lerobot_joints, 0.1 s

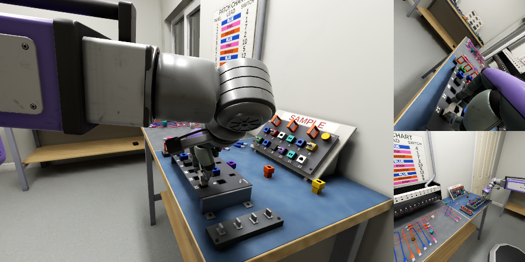R joints 8 84 37 48 -91 -112, 558 72 84, 15 20 -97, -16 97 17, 14, tips 15 32 122, 24 61 122, 6 60 123, -8 28 65, -17 31 57. Torso joints 692. Base. Camera 456 -275 285, 23 93 -29, 97 -24 2
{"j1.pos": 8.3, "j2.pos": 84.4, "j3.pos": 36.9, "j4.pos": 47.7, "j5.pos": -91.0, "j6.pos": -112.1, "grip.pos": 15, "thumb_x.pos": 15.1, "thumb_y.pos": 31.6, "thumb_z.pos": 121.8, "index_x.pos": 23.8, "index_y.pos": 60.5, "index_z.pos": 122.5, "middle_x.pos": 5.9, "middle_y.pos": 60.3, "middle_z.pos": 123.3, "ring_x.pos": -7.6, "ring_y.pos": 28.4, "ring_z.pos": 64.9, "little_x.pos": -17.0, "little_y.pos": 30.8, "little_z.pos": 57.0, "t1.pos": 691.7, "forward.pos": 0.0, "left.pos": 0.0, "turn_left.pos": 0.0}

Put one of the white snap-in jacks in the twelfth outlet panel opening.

{"j1.pos": 8.5, "j2.pos": 83.8, "j3.pos": 37.4, "j4.pos": 48.7, "j5.pos": -91.1, "j6.pos": -113.9, "grip.pos": 0, "thumb_x.pos": 16.9, "thumb_y.pos": 50.2, "thumb_z.pos": 114.7, "index_x.pos": 22.5, "index_y.pos": 52.4, "index_z.pos": 120.6, "middle_x.pos": 5.5, "middle_y.pos": 50.5, "middle_z.pos": 119.1, "ring_x.pos": -7.7, "ring_y.pos": 28.4, "ring_z.pos": 63.7, "little_x.pos": -16.5, "little_y.pos": 31.0, "little_z.pos": 57.6, "t1.pos": 691.7, "forward.pos": 0.0, "left.pos": 0.0, "turn_left.pos": 0.0}
